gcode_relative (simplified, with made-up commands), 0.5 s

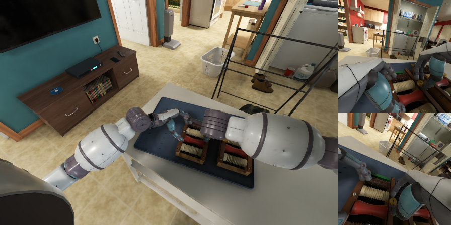R 586 -16 865, -5 2 -100, 96 -27 -5, 23, tips 21 36 153, 34 78 154, 9 81 154. L 584 107 859, 1 -67 -74, -99 7 -8, 84, tips 22 -6 153, 34 -110 155, 10 -111 155. Camera 169 28 1472, 61 23 -76, 36 -93 0

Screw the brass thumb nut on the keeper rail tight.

T1 G91 G1 X0.5 Y-0.9 Z4.2 A-0.6 B-0.7 C53.5 S25.2
T1 M100 (index) -0.1 1.2 1.0
T2 G91 G1 X0.0 Y0.0 Z0.0 A0.0 B0.0 C0.0 S84.3
